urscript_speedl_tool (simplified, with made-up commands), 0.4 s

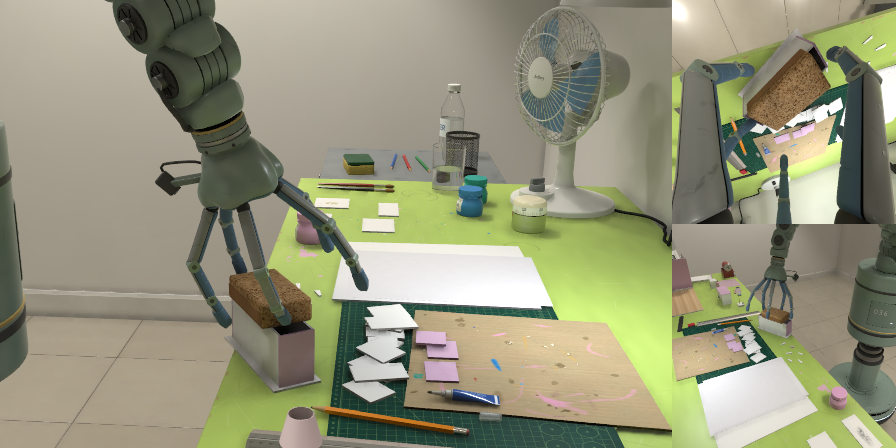R -55 359 895, 31 93 19, 89 -35 30, 166, tips 0 -75 191, 93 -30 191, 57 78 191, -57 78 191, -49 -16 191. Camera 455, 0 29 96, 100 -2 0

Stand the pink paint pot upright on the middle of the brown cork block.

speedl(in_tool([0.008, 0.011, -0.063, 0.00, 0.00, 0.00]), a=5)
rq_move(9)
set_thumb([0.000, 0.002, 0.000])
set_index([0.000, 0.000, 0.000])
set_middle([0.005, 0.010, -0.002])
set_ring([-0.005, 0.010, -0.002])
set_little([0.000, 0.000, 0.000])
